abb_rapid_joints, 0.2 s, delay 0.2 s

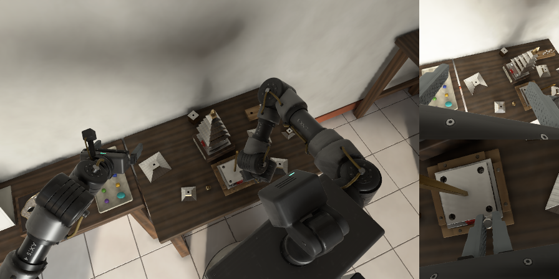R joints 80 17 -132 130 -76 -52 42, 374 -224 879, 35 -9 -93, -25 -97 0, 10. L joints 103 47 -67 121 -72 -4 -54, 554 164 1316, 55 -52 -65, -69 -73 0, 110. Torso joints 849. Base. Camera 73 197 2095, 38 -28 -88, -62 -79 -2
T_ROB_R: MoveAbsJ [80.1,17.4,-131.5,129.5,-75.8,-51.9,42.5], vmax, fine, tool0;
T_ROB_R: g_MoveTo 10.5;
T_ROB_L: MoveAbsJ [102.7,46.9,-67.4,121.3,-71.6,-3.7,-54.4], vmax, fine, tool0;
T_ROB_L: g_MoveTo 110.0;
Set_torso [848.9];
Set_base [0.0,0.0,0.0];

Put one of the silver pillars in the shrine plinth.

T_ROB_R: MoveAbsJ [80.2,16.4,-132.0,129.5,-75.7,-51.9,43.0], vmax, fine, tool0;
T_ROB_R: g_MoveTo 0.1;
Set_base [0.1,0.0,0.0];
